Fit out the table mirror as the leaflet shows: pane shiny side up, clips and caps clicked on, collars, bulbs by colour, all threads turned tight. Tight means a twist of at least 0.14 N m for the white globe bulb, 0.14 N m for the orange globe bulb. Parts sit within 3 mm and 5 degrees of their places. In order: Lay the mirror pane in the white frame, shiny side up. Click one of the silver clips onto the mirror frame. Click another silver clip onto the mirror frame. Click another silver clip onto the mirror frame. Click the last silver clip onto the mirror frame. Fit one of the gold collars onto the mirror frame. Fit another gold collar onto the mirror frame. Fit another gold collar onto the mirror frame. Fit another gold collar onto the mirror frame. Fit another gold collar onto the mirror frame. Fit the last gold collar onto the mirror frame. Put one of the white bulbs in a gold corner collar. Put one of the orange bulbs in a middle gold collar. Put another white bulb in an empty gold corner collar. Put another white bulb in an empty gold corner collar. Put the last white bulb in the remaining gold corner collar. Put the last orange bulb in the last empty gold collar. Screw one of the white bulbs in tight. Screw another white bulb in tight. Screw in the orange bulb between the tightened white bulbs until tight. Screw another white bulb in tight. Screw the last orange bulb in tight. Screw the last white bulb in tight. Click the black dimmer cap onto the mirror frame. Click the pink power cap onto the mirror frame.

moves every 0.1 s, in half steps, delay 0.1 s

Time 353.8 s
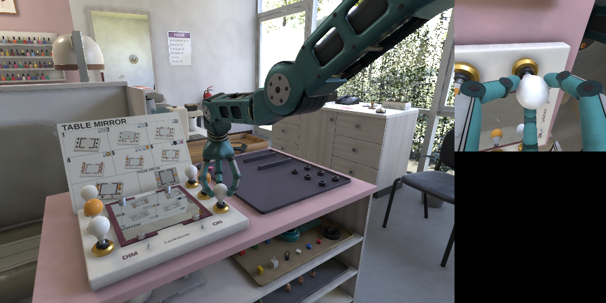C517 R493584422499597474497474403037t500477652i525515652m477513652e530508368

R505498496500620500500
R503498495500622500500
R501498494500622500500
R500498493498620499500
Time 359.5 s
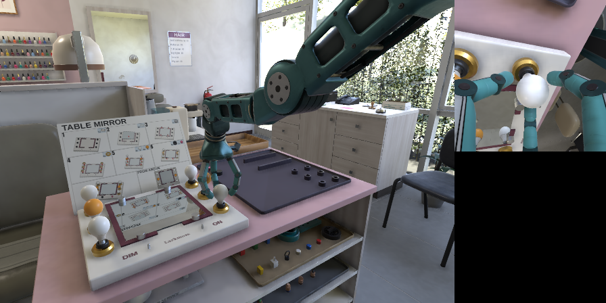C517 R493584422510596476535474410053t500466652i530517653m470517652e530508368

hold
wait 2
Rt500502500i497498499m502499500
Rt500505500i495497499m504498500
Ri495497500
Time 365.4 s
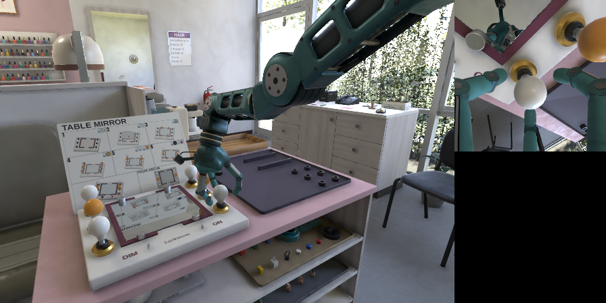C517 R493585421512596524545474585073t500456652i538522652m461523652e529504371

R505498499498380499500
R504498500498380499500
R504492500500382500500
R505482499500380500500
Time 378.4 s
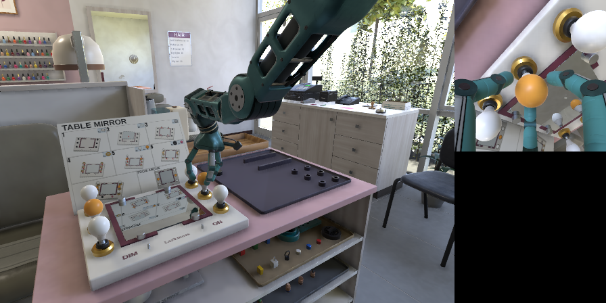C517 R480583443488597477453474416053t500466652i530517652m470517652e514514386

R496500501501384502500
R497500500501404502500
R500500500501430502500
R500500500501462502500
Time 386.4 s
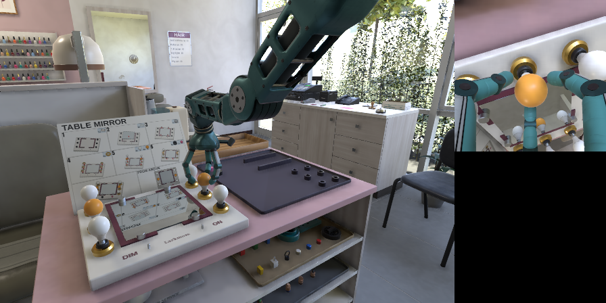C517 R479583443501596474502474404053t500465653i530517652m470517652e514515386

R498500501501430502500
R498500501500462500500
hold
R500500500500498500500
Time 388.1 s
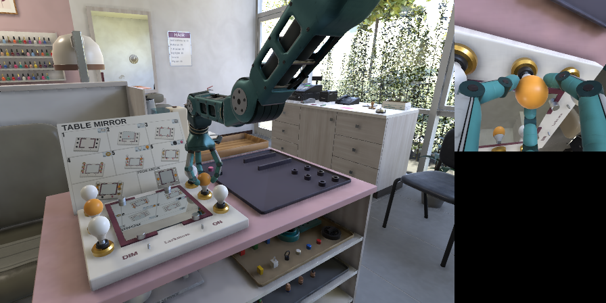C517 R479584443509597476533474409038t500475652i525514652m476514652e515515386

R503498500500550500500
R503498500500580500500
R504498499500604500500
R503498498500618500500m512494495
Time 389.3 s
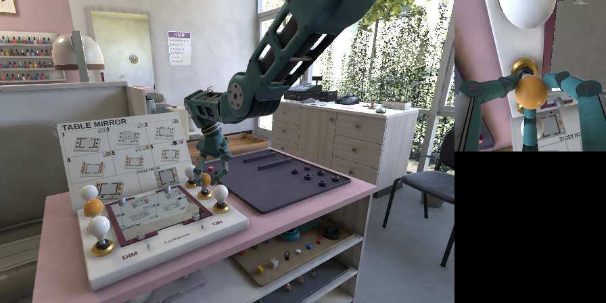C517 R480584442475597506405474519037t500475652i524514652m476514652e513512388

R495498497498620501500
R495498497498620501500
R494498499500620500500
R494498499501622502500
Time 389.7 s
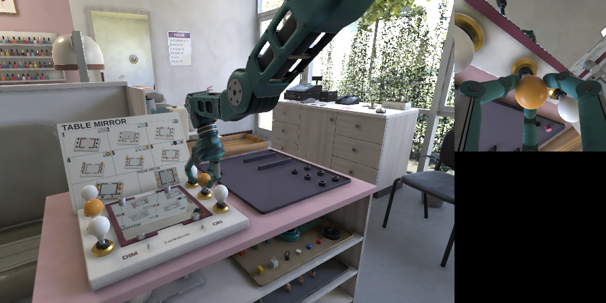C517 R480584442488597522452474584037t500475652i524514652m476514652e513511389

R493498501501622502500
R494498502501620502500
R495498504501620502500
R495498504501620502500
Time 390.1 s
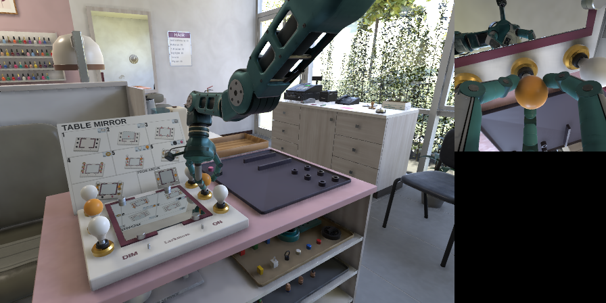C517 R479584442509597524531474591037t500475652i524514652m476514652e514512389

R497498505501620502500
R497498505501618502500
R497498505501616502500
R498498504501596502500
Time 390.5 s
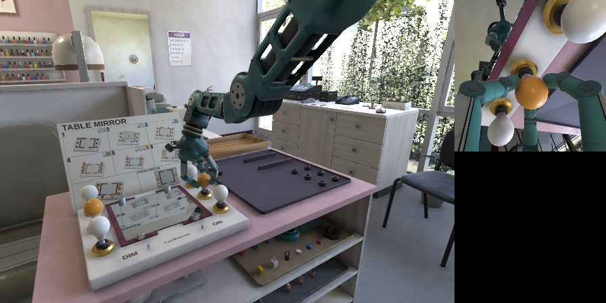C517 R479584442524597509589474537037t500475652i524514652m476514652e515513388

R500498503501570502500
R500498503502540499500t500510496i487492495m513492495
Rt500508497i489494496m511494496
hold
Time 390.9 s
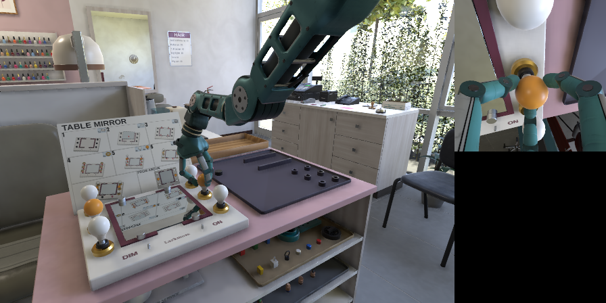C517 R479584442526597499597474496038t500475652i524514652m476514652e515514387

Rt500510496i487493495m513493494
Rt500508497i490494496m511494496
R500498500500498500500t500503499i496498499m504498499
Rt500499500i501500500m499500500
R500498500500494500500t500499500i501501500m499501500
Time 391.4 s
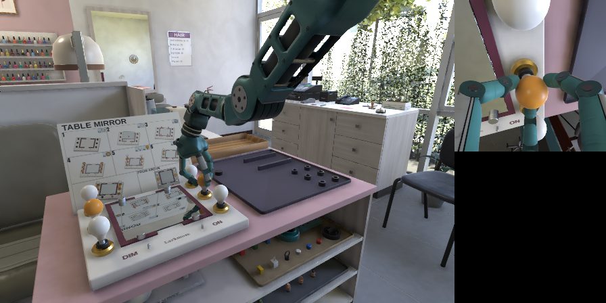C517 R479584442526597499597474496040t500474652i525515653m474515653e515514387

R500498500500488500500t500498500i502501500m499501500
R502500499500470500500t500498500i502501500m499501500
R502500496500448500500t500493500i505503500m496502500
R503502495499418498500t500493500i503502500m495503500
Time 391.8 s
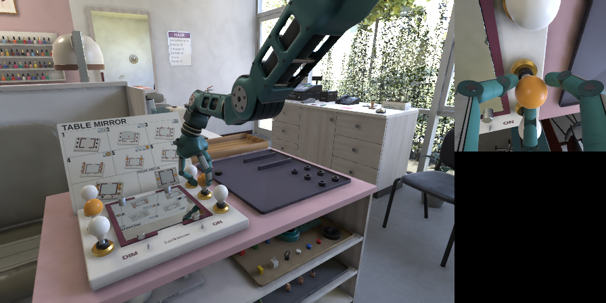C517 R479584443525597505595474515046t500471653i528516653m472516653e515514387

R503502495499396498500m497502500
R502500496500384500500m500500499
R502500496500380500500
R503500498500382500500m501499500
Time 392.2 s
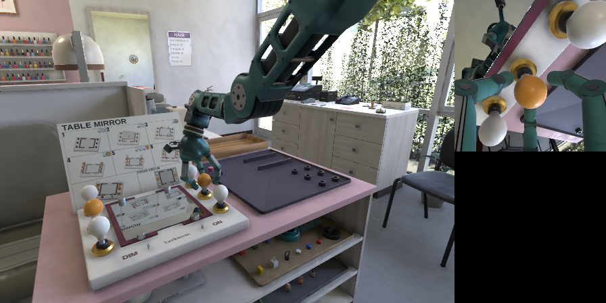C517 R479584442515596522557473578053t500466653i530517653m470517652e515513388

R503500498499382498500
R504498499499380498500
R503498500499380498500
R503500500499382498500
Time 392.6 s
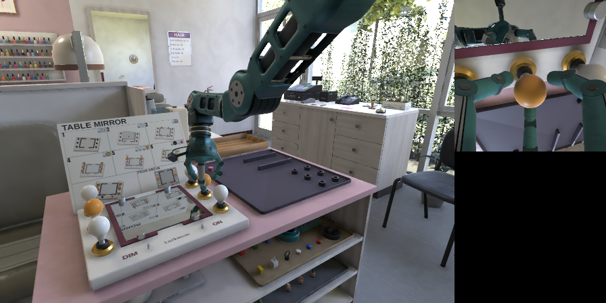C517 R480584442494596526479474594053t500466653i530517653m470517653e514511389

R501500502500382500500
R501500502500382500500
R502500503499380498500
R502500503500380497500
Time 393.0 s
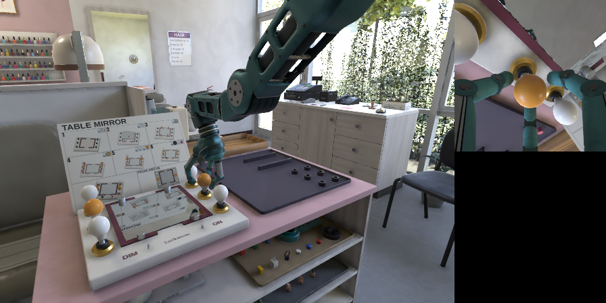C517 R480584442477596513416474548053t500466653i530517653m470517653e513511389

R500500503500380500500
R500500503500382500500
R498498504502382499500
R498500501502380499500
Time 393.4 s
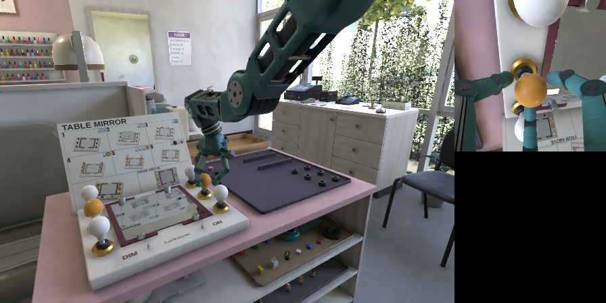C517 R480584443474596494406474479053t500466653i530517653m470517653e513512388

R498502501500380500500
R497500502500382500500
R497500502500382500500
R496500501501382502500
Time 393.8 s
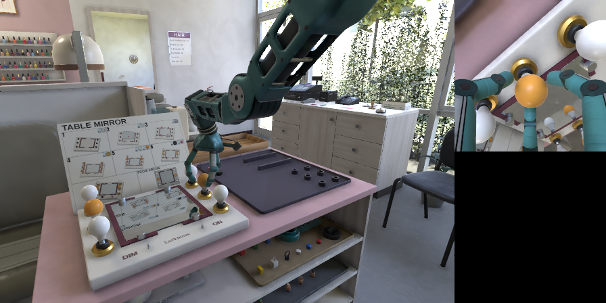C517 R479584443490596475463473411053t500466653i530517653m470517653e514513387

R496500501501386502500
R497500500501404502500
R498500501501430502500
R500500500500462500500
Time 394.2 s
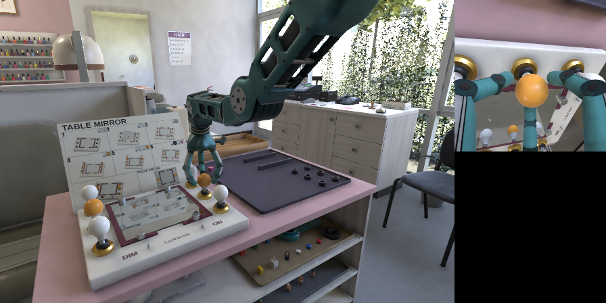C517 R479584443507597475527474407053t500466653i530517653m470517653e515515386

hold
R500500500500498500500
hold
Rt500503500i497498500m503498500
Rt500505500i495497500m505497500
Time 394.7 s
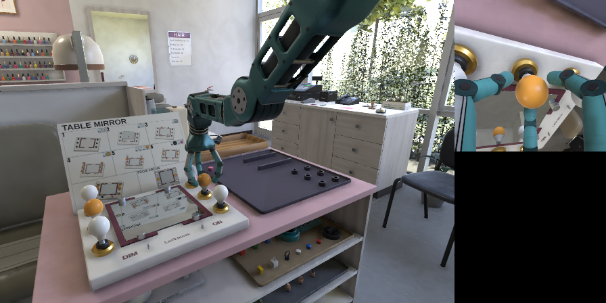C517 R479584443509597476533474409052t500466653i530517653m470517653e515515386

Rt500505500
Rt500505500i495497500m505497500
Rt500505500i499500500m505497500
Rt500505500m501500500
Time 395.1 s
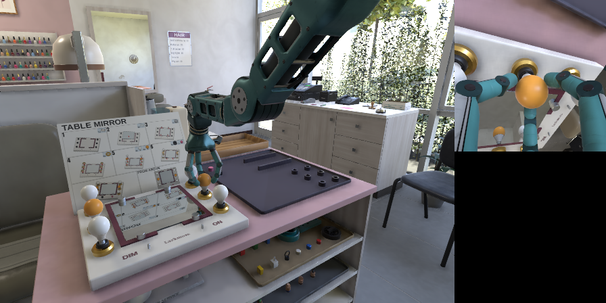C517 R479584443509597475533474409041t500473653i526515653m475515653e515515386

Rt500505500m500500499
Rt500503499i493496498m506496498
Rt500507497i486492495m514492495
Rt500508496i485492494m516491494
R500498500500504500500m514492494
R502498499500524500500
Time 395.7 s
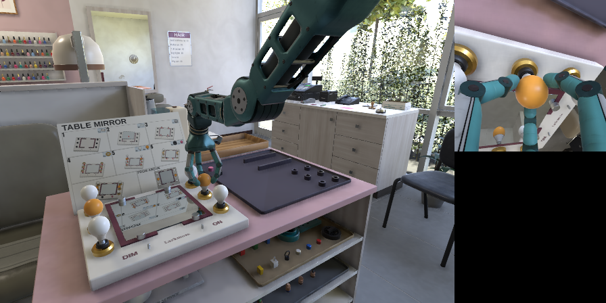C517 R479584443509597475533474409038t500475652i525514653m476514653e515515386

R503498500500550500500i487493495
R504498499500582500500i487493495
R504498499500604500500
R503498498500616500500t500509496i486493494m514492494
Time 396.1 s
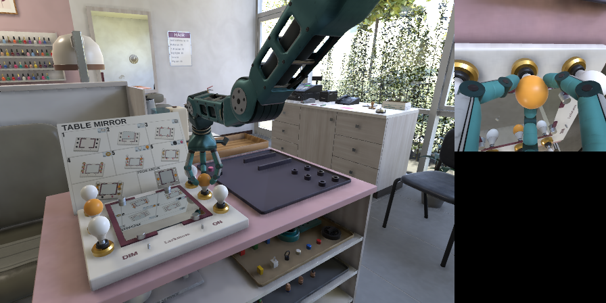C517 R480584443498597474493474404038t500475652i525514653m476514653e515515386

R503498498500620500500t500510496i485492494m516491493
R502498496499622498500t500512495i483491492m518490492
R501498494499622498500i482490492
R501498494499620498500i482491492
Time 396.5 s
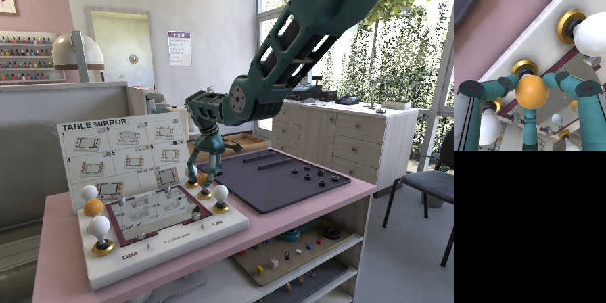C517 R480584443481596482430474434037t500475652i524514652m476514653e514514386

R499498496500620500500i482491492
R498498494500620500500
R496498495500620500500
R496498495498620501500
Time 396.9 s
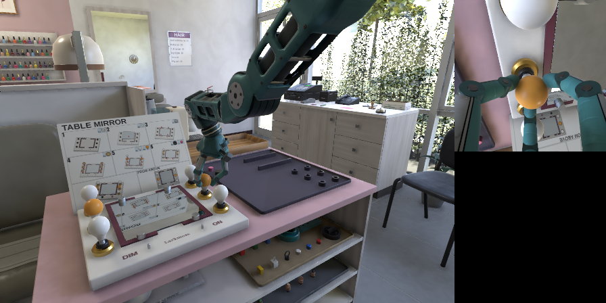C517 R480584442475597506405474519037t500475652i524514652m476514653e513512388

R495498497498620501500
R493498498498620501500
R494498499500620503500
R493498501500620503500
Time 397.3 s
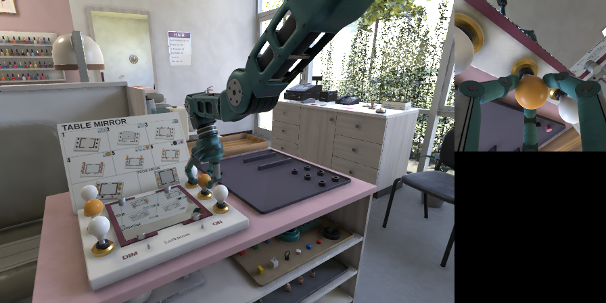C517 R480585442488597523452474584037t500475652i524514652m476514653e513511389

R493498501500620503500
R494498502501620502500
R495496504501622502500
R495496504501620502500
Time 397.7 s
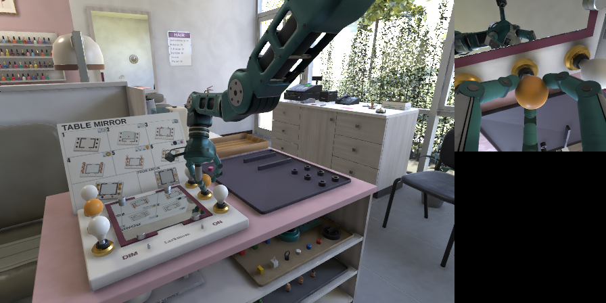C517 R479585442509596525531474591037t500475652i524514652m476514653e514512389

R497496505501620502500i483491492
R497496505501622502500i483492493m519490491
R498496504501618502500
R500496503501598502500i484492493m519490491
